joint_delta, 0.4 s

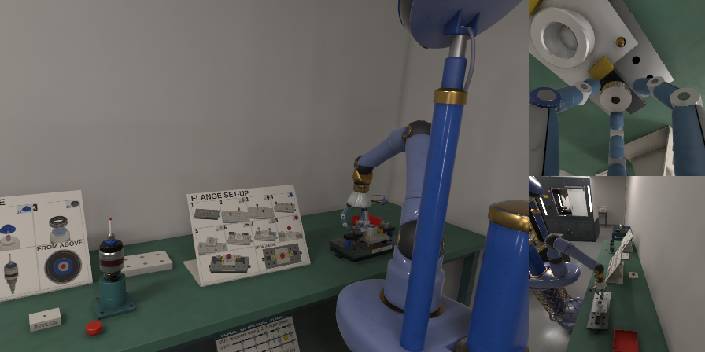R joints 50 39 30 90 -22 56 -123, 509 -246 107, 1 0 -100, -34 94 0, 44, tips 0 -30 147, 26 15 146, -26 15 147. Torso joints 587. Base. Camera -517 850 641, 82 -53 -23, -53 -85 5

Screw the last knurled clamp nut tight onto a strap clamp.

R498501498498500501503490t500505500i496498500m505498500
